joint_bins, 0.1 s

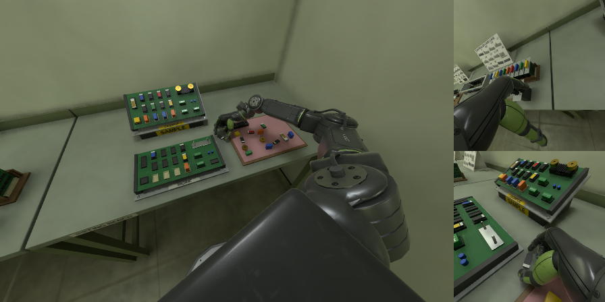R joints 45 64 -54 76 116 -49 -14, 520 -331 7, -13 55 -83, 97 24 0, 27, tips 15 18 124, 15 76 125, 6 43 74, -10 40 66, -21 38 59. L joints 66 73 -33 116 71 -99 42, 438 379 263, -1 0 -100, -98 -20 1, 96, tips 15 12 123, 21 -106 124, 4 -106 125, -13 -107 122, -28 -104 102. Torso joints 372. Base. Head -36 51. Camera 83 -46 523, 51 -38 -77, -59 -80 0

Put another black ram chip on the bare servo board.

129 129 128 129 127 127 130 71 128 128 128 128 128 128 128 128 128 128 128 128 128 128 128 128 128 128 128 128 128 128 255 128 128 128 128 128 128 128 128 128 128 128 128 128 128 128 128 128 128 128 128 128
